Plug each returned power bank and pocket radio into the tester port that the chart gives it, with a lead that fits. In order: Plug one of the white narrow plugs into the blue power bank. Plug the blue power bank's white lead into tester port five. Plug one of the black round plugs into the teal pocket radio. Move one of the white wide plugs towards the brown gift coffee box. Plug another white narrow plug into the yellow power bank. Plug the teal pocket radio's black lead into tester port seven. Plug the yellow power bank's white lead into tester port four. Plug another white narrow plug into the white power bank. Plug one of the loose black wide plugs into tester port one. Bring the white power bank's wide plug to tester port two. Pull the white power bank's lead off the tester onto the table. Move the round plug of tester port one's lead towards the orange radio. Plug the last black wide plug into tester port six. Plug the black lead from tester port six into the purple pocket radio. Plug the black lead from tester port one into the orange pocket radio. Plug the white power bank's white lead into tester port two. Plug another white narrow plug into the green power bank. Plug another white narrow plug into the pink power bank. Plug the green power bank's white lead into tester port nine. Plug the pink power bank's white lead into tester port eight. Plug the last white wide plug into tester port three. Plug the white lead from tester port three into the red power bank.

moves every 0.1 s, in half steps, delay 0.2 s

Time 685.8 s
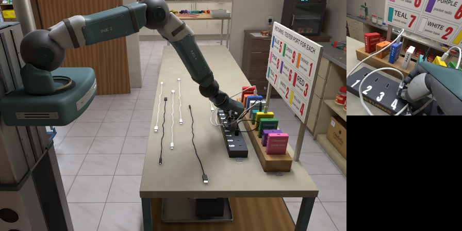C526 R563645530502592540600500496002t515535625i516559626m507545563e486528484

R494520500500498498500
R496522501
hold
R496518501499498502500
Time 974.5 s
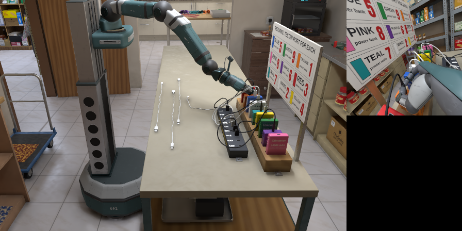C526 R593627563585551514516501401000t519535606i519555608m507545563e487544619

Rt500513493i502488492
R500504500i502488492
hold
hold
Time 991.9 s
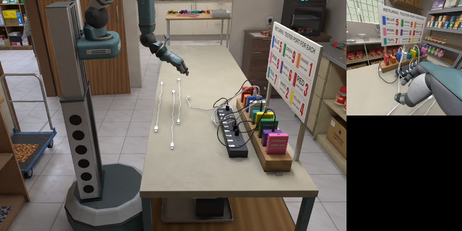C526 R512612588546583532557500418014t515526624i515567625m506544575e461483595

R500500502 B504500470
B503500477
B503500484
B502500491
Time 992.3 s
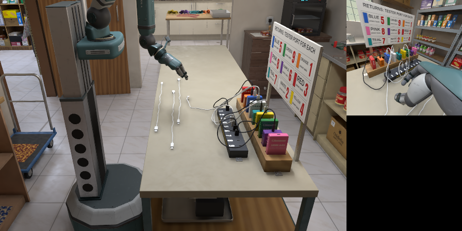C526 R511612576549583527548500412014t515526624i515567625m506544575e461483589

hold
hold
hold
R507500529495486505500
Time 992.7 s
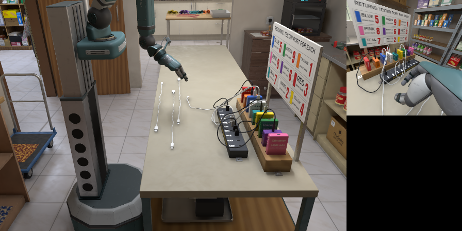C526 R511612573550583526546500411014t515526624i515567625m506544575e461483588

R513500561488470511500
R517498578485462514500
R516502582485458516500
R518514580485458514500
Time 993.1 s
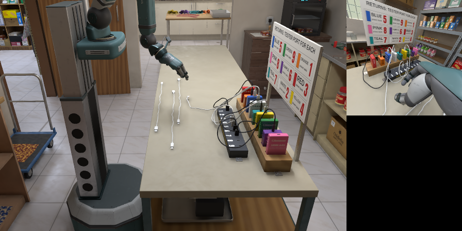C526 R512612581542587528558498419014t515526624i515567625m506544575e461481593

R519528576483458515500
R517548570483458515500
R514566563483460513500
R510580549484464512500
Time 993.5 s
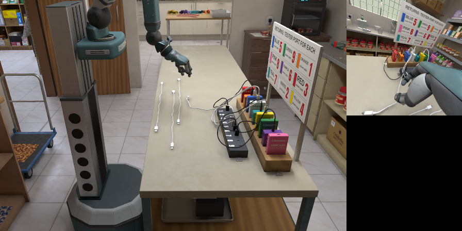C526 R515617597523594527581497441014t515526624i515567625m506544575e466484601

R509582537486470510500
R507568527487476507500
R503552522491482506500
R501528512495490503500
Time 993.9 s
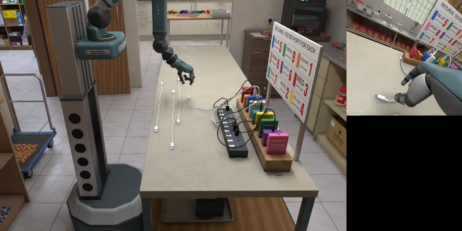C526 R517634606509598519593499463014t515526624i515567625m506544575e479497604

hold
hold
hold
R509514504501498520500t500505500i500495500
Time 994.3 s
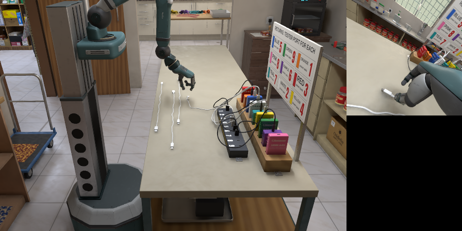C526 R517639608505599516595500469014t515526624i515567625m506544575e481500605

R520530507502496541500
R525534508502494549500t500501500i500499500
R522532507502494549500t501508498i501492498m500500499
R522532507501494547500t500502500i500498500m500500499
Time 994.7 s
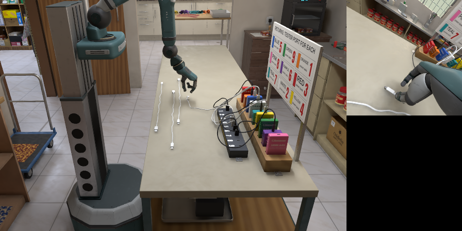C526 R519644609482597517593523472008t515530624i515563625m506543575e482501606

R518532508502496543500t501506498i501493498m500500499
R512528505500498527500t501512496i502487496m500500497
R504524501t500498501i500502501m500500501
R498516499500500494500i499507502
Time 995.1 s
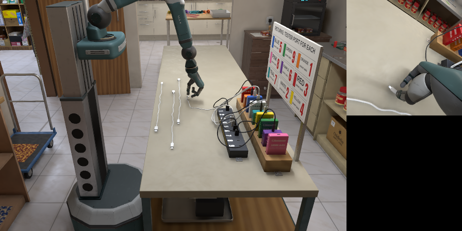C526 R522651611454587517584549475000t516538622i517554623m506544573e487509607

R496510499499502486500
R496506499499502488500
hold
hold
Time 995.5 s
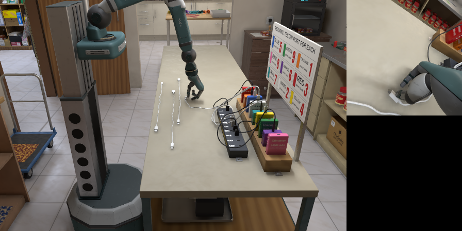C526 R522653611460590518586544475004t515532624i516560625m506544575e487511607

Ri499502501
hold
R496500501500500502500i499503501
R492502502501500504500
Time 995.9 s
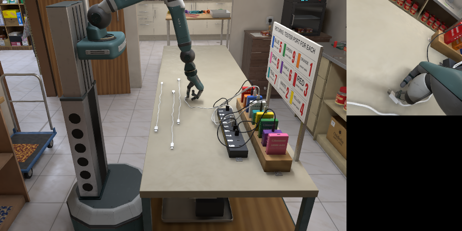C526 R522653611460590518587543475004t515532624i516560625m506544575e487510607

R488502503i499503501
R484502504
R484502504500500498500i499504501
R484504504500500492500
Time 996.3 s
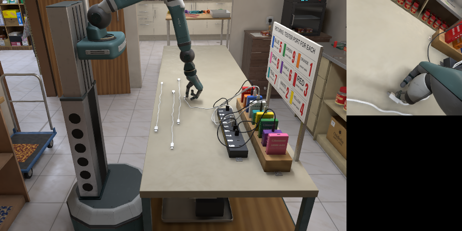C526 R520653611459589518586544475005t515532624i515561626m506544575e487510607

R483504504500502484500i499503500
R481506505500502477500i499503500
R483506504499502471500
R483506504500502467500
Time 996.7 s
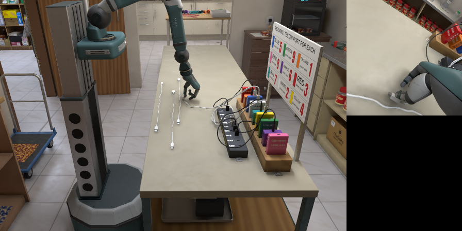C526 R517653612470594518590534474005t515532624i515561625m506544575e487509608

R484508504500502467500
R490508502499502471500
R494506501500500475500
R496506499499500478500
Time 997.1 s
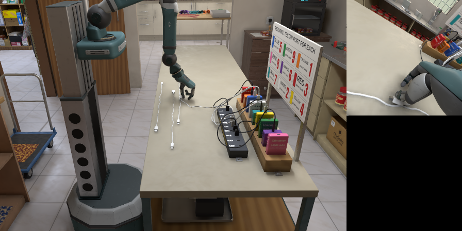C526 R515654613493598518595512472006t515532624i515562625m506544575e488511608

R498506499500500484500
R498504500500500492500
hold
Ri500501500
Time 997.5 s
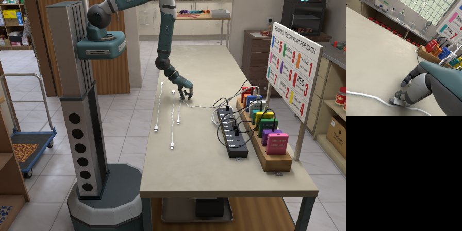C526 R515654613505598517596500472006t515532624i515563626m506544575e490515608

hold
Rt500505500i501495500
hold
Rt500505500i501494500
R502504500t500506500i501494500
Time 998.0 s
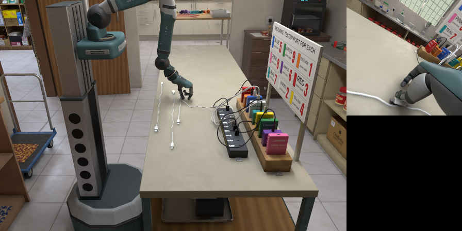C526 R515654613505598517596500472003t515534625i516560626m506544575e490515608

Rt499506500i500494500
Rt499507499i500494499
hold
Rt500508498i501493498m500500497
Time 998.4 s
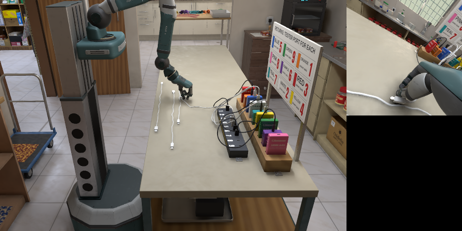C526 R515654613505598517596500472000t515539625i516553626m506544575e489515608

R501504498505508497500
R499506496516524492500t500507498m500500497
R497506497526534487500i501494498m500500497
R495506497530536486500m500500497
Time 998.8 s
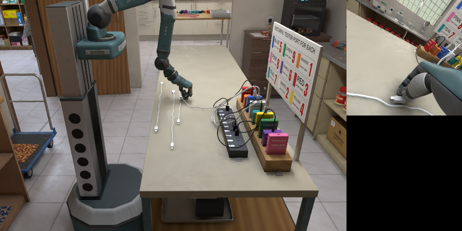C526 R515654612509597522594499465000t515541625i517552626m506544572e490516607

R497508497529536484500i501494498m500500497
R495508497531534482500t501504499i501496499m500500497
R495510497530532478500t501505498i501495498
R495510497529530474500
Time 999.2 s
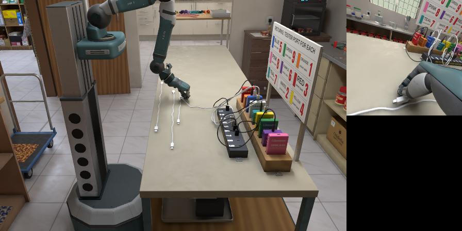C526 R515654612527589537581500441000t515542624i517553626m506544568e492523606

R495512497530528472500t500504498
R495512497530526470500
R498514499531522468500
R500514498530520464500t499503498
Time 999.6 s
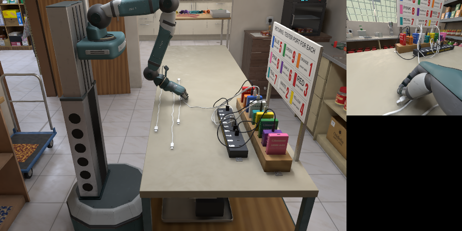C526 R515655612552571547567500426000t516542624i517553626m506544567e495536605

R498516499528516464500t498502499i501497499
R495518497528514462500m500500501
R495516497523510469500t497501499
Rt496503498i501494498
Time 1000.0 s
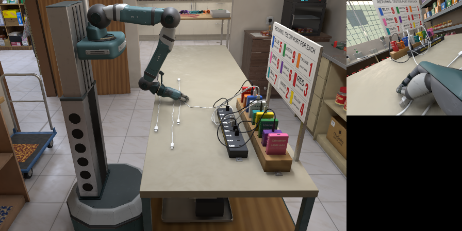C526 R516655612573544552558500418000t520542624i517553626m506544567e495554605

R496516499503502495500t496503499m500500501
Rt496504499m500500501
Ri500494498m500501500
hold
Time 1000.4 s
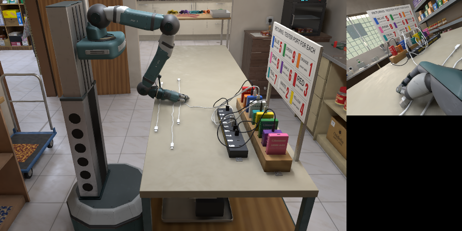C526 R516655612577538552556500417000t520542623i518553626m507544566e495557604

R496506501t495502500i500495499m500500501
R496490501t495495500i500503500m499500502
R498474500496498499500t495488500i498513500m499498505
R498464499483496506500t497486500m500500506
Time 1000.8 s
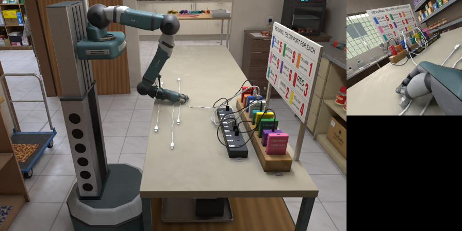C526 R515654612576538552556501417000t518540624i517553626m507544567e495557604

R497468497473492515500i499512499m500500506
R497474497466488521500m500500502
R497480497461484526500t500498500m500500502
R497484497461482526500
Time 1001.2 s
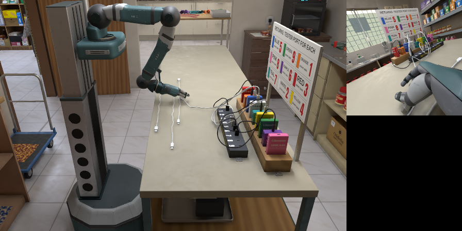C526 R514648611569554548561492421013t515527624i515566626m506544573e495544603

R498486499461478526500m500500501
R498488499463476526500
R498488499465476525500
R498488499466474527500
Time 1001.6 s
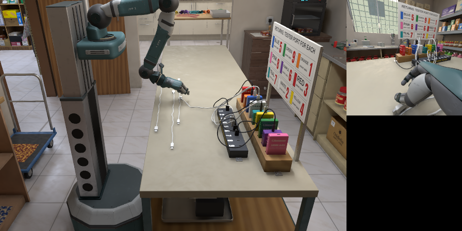C526 R513646610549579537575484436014t515526624i516567626m506544574e493528603

R497488497466472527500
R497490497467470525500
R498490499469470524500
R500490500471468526500
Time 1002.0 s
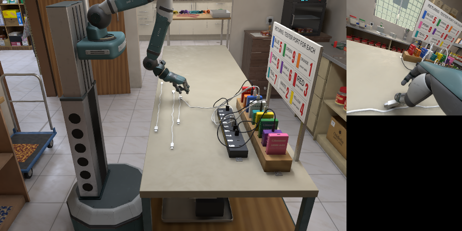C526 R511644609526594523589486457014t515526624i516567626m506544574e489514604

R500490498471466526500
R498492499473466525500
R498494499480472519500
hold
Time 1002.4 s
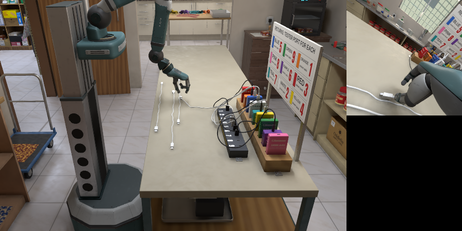C526 R510643608504600506598497483014t515526624i516567626m506544574e483503605

hold
hold
R500520510498494500500
R499538519496490501500
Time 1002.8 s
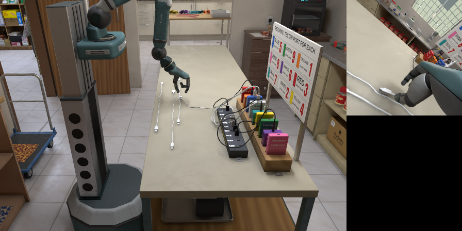C526 R510642607500600502599500488014t515526624i516567626m506544574e482502606

R498540517498492500500
R501534512498494500500
R500526506
R500520502
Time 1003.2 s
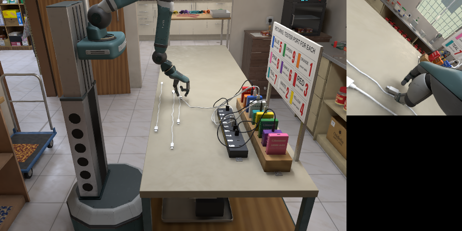C526 R510650610499600500600501495014t515526624i516567626m506544574e487509608

R507514502
R511508501
R515502502
R517500502502502500500
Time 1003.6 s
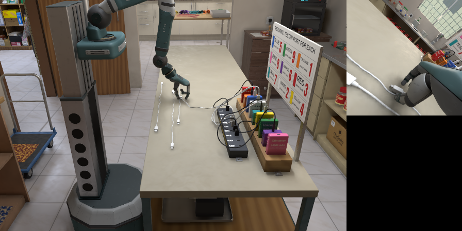C526 R511653611499600500600501495014t515526624i516567626m506544574e488513608

R518500500504506499500
R520502497506510499500
R520504497508512498500
R520502497508512498500
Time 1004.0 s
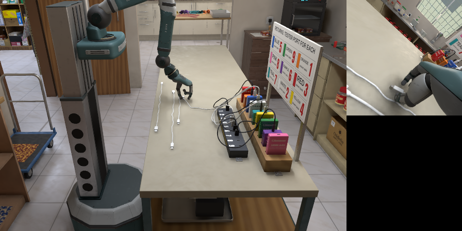C526 R515654611500600503600500491014t515526624i516567626m506544574e489513608

R522502497508512498500
R517504496508512500500
R512502497506508499500
hold
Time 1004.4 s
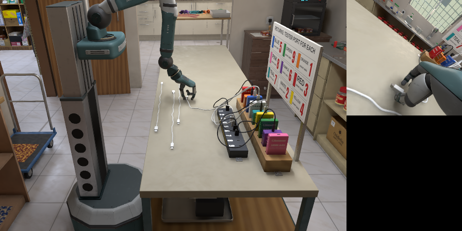C526 R519654611501600509598500482014t515526624i516567626m506544574e489514607

R500500500500500500500
hold
hold
hold
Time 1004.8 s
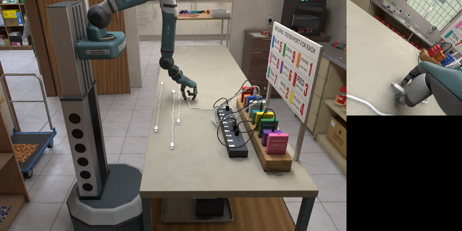C526 R520654611502599510598500481014t515526624i516567626m506544574e489514607

hold
R500480500500500498500t500505500i500495500
R496464501500502492500
R488470503504504474500t500505500i500495500
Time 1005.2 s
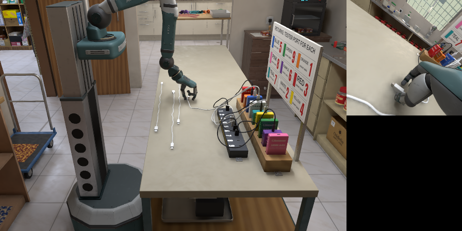C526 R520653611502599510598499481013t515527624i516566626m506544574e488513607

R481486505506506457500i500496499m500500499
R477498508506508449500t500505499i500494498m500500497
R477504508507506447500t500501500i499500500m500499500
R477508508509506446500i500502501m500500501
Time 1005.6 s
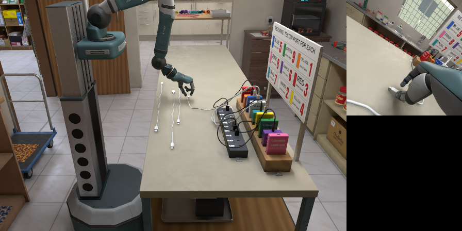C526 R518648612529595512594474477004t515533624i516559625m506544573e491519607

R477510508510504448500
R483518506506502466500t500499500i500501500
R492522502502500485500
R498516500502500493500
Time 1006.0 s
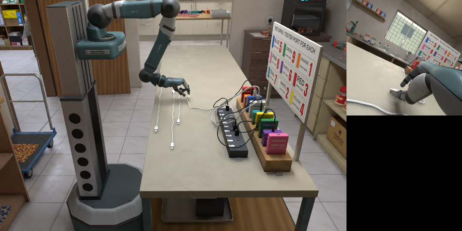C526 R514650613558580515580447472005t515533624i516561626m506544574e496543608

R498506500501500498500
hold
hold
R502504500501500504500
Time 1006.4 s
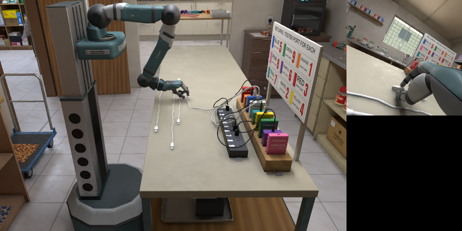C526 R514652613561578516578445471005t515532624i516561625m506544574e496546608

R504508499502500510500
R506506499505502519500
R504502499505502528500
R502500500503502520500
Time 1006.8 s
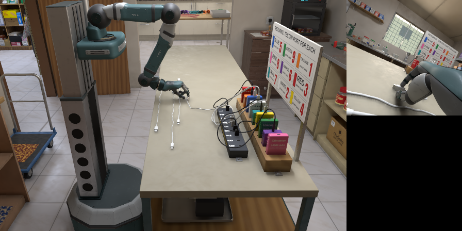C526 R515653613555582517582452470005t515533624i516561625m506544574e496543608

hold
R500502500500500502500
hold
hold
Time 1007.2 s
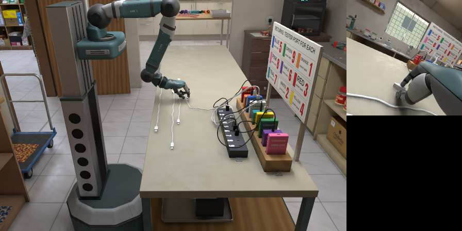C526 R515653613547586518586460469005t515533624i516562625m506544574e495537608

R503502497500500498500
R509502496
R511502495i499499500
R513502495499500502500
R515502494500500508500
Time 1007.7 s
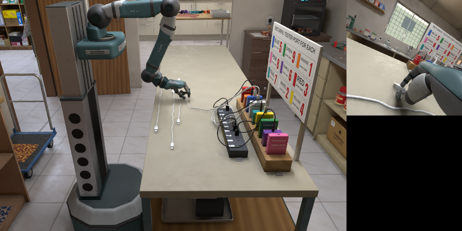C526 R516653613548586518585459469005t515533624i515562625m506544574e495537607

R515504494501502514500
R514502497503502520500
R514502497502502524500
R514502497502502526500t500498501i500499500
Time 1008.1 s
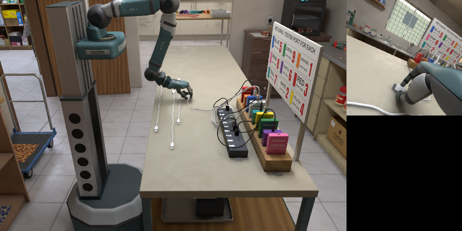C526 R519653612540590518589467467004t515533624i515562626m506544574e494531607

R511502495502502526500
R507502496
R504502499500500506500t499499500
Rt498499500
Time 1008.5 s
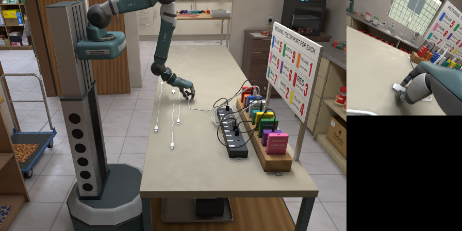C526 R520654611525595519592483466006t516532625i515562626m506544574e492522606

hold
Ri500499499
R500502500500500500500t498500500
R504504499500500508500i500499499
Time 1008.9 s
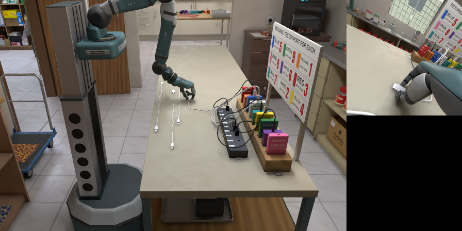C526 R520654611524595519593484466006t516532624i515561626m506544574e492522606

R505504497500500518500
R507506494501502522500t498500500
R505506495503502520500t499501500
R503504497501502512500t499505499i500497499m500500498
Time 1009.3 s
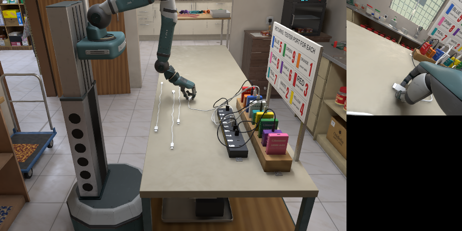C526 R521654611513597520594494465006t516532624i515561625m506544574e490517606

Rt499505499i501496499m500500497
Rm500500497
R500502500500500500500m500500497
Rm500500497
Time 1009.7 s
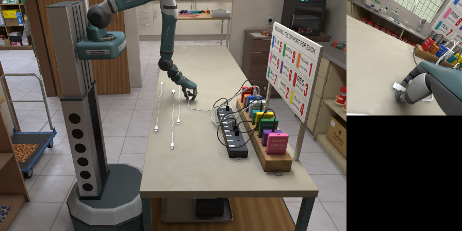C526 R521654610508597521594500465005t516532624i516561625m506544572e490516606

Rm500500497
Rm500500497
hold
R500504500501500504500
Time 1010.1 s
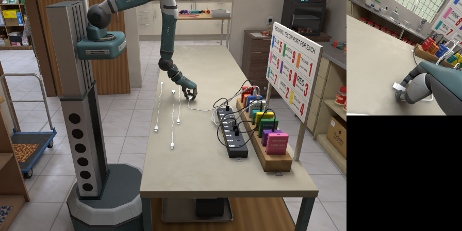C526 R521654610508597521594500465005t516533624i516561625m507544568e490516606

R502504500501500514500
R504504501500500516500
R502504500500500510500
hold
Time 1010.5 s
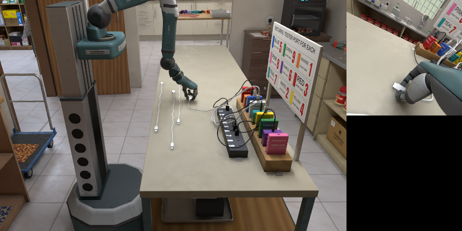C526 R521654610500598521593508465005t516533624i516561625m507544567e489514606

hold
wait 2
R496504499509516487500
R493504498521532476500
R491506496526538471500t501505499m500500499
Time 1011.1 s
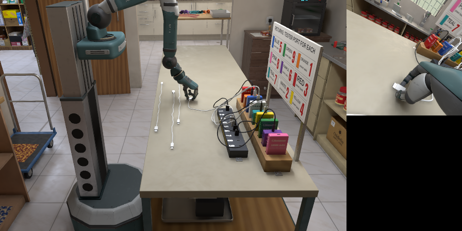C526 R521654610500597522593508464005t516533624i516561625m507544567e489514606

R491506496528538470500
R493506496532536471500
R495508497534536471500
R495510497533532469500
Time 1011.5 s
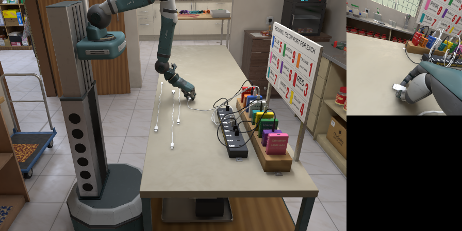C526 R520654610527589537580500440004t516534624i516562625m507544566e492523604

R493510498533528465500
R493512498532526461500
R495514497533522459500
R496514499533518457500
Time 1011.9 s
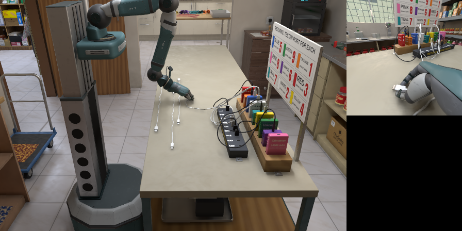C526 R520655610555569547565500424004t517534624i516561625m507544566e495539603

R498516499529514460500
R498512499518508473500
hold
hold
